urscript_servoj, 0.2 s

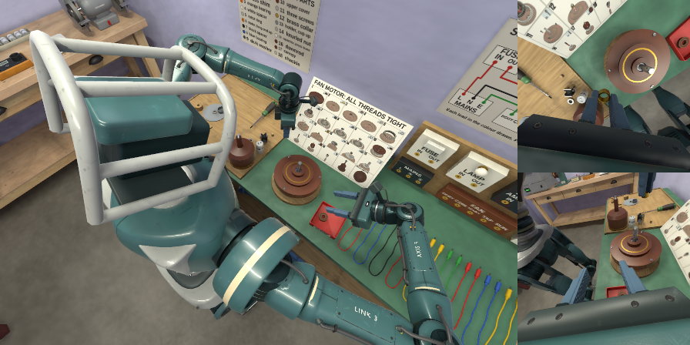R joints 73 75 -90 101 -34 69 -96, 374 -230 212, -17 85 -50, 98 20 0, 55. L joints 106 19 -112 87 -73 75 11, 490 59 222, 0 0 -100, -78 -62 0, 20. Torso joints 452. Base. Camera -10 -288 928, 36 37 -85, 67 -74 -3
servoj([1.2680, 1.3076, -1.5686, 1.7713, -0.6017, 1.2002, -1.6697]) # right
rq_move(128) # right
servoj([1.8487, 0.3246, -1.9490, 1.5122, -1.2820, 1.3088, 0.1982]) # left
rq_move(208) # left
set_torso([0.452])
set_base([0.000, 0.000, 0.0000])

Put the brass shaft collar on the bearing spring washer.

servoj([1.8169, 0.2149, -1.9221, 1.4969, -1.2998, 1.2997, 0.1356]) # left
rq_move(231) # left
